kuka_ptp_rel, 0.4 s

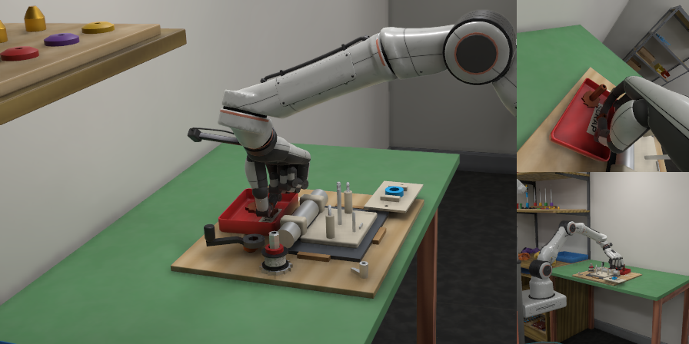R joints -12 39 73 -67 89 80, 739 -1 30, 0 -4 -100, 17 -98 4, 0, tips 25 51 154, 27 80 156, 9 64 89, -15 61 79, -31 59 72. Torso joints 324. Base. Camera -66 1254 659, 52 -78 -34, -84 -53 -6

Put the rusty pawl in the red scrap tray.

PTP_REL {A1 -0.01, A2 0.49, A3 0.30, A4 0.13, A5 -0.74, A6 0.84}
